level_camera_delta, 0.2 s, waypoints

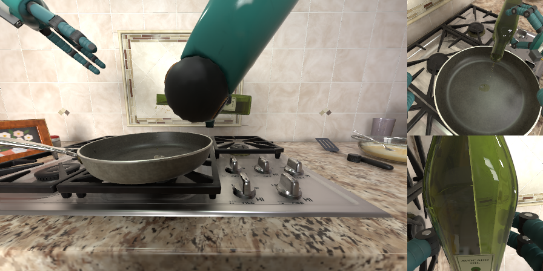R 25 -22 397, 14 0 99, 4 -100 -1, 52, tips 0 -36 145, 12 33 147, -12 33 147. L -251 -118 334, 65 63 43, 54 0 -84, 126, tips 0 76 145, 12 -74 147, -12 -74 147. Base. Head 0 10. Camera 185, 0 18 98, 100 0 0

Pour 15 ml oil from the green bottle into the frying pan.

R500499500500500500485t500526493i500481496m500481496 L500500499t500501500i500500500 B500500500
